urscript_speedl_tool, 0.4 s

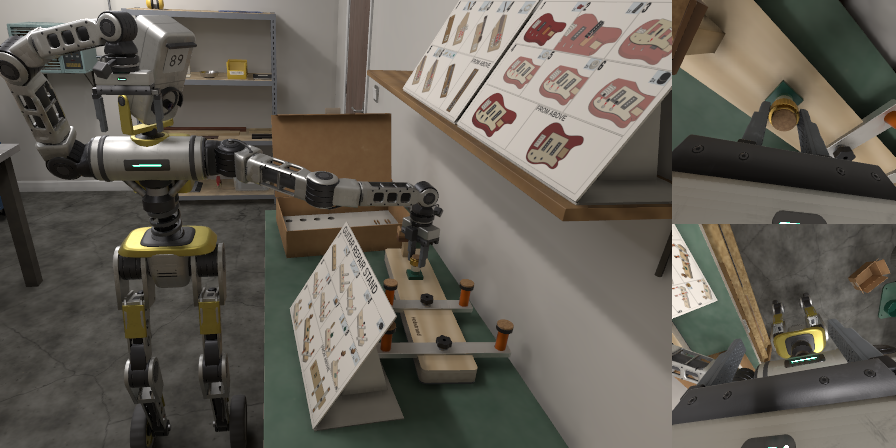R -453 271 1072, 0 100 0, -99 0 -13, 110. L 264 684 1235, 0 100 0, 54 0 -84, 37. Base. Camera 783, 2 42 91, 100 -4 0

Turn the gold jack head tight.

speedl(in_tool([0.000, 0.000, 0.000, 0.00, 0.00, 0.00]), a=5) # right
rq_move(0) # right
speedl(in_tool([0.000, 0.000, 0.000, 0.00, 0.00, 0.67]), a=5) # left
rq_move(193) # left
set_base([0.000, 0.000, 0.000])
